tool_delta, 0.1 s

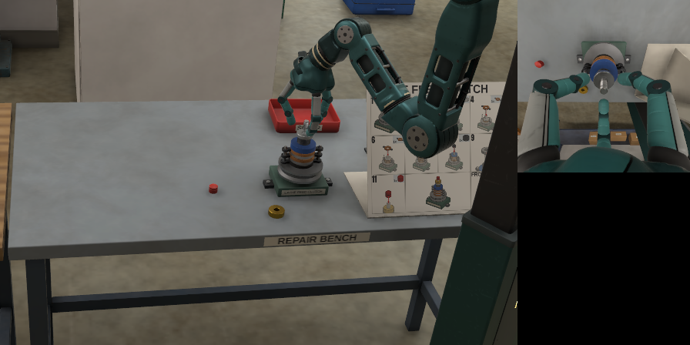R 195 919 1705, 0 100 0, 95 0 -31, 50, tips 0 -33 152, 29 17 152, -29 17 152. Base. Camera 1087, 5 53 85, 100 -9 0

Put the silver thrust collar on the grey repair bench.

R500500516500500500501t500500500i500500500m500500500 B500500500
